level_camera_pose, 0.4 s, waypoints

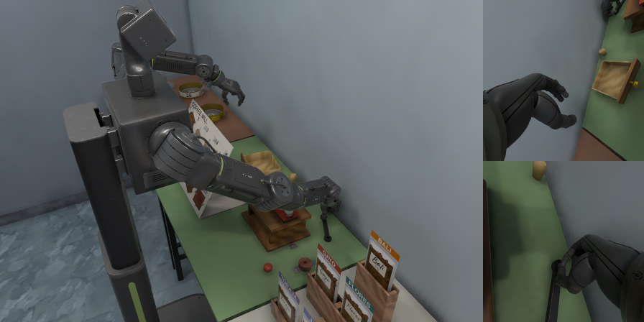R 259 1049 1124, -6 99 -12, 41 14 90, 0, tips 14 29 90, 16 46 91, 6 38 53, -9 35 47, -18 35 43. L -69 768 1520, 4 96 29, -99 0 13, 35, tips 13 -15 104, 20 -63 105, 6 -63 105, -8 -34 56, -18 -33 50. Base. Camera 1058, -3 57 82, 100 5 0
R565762531494599488541514590000t500500500i500500500m500500500r500500500l500500500 L483692630504596529401500513035t500500500i500500500m500500500r500500500l500500500 B500500500

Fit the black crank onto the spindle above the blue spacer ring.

R572762519488599492581514556000t503510496i502492495 L483692630504595529401500513035l499500499
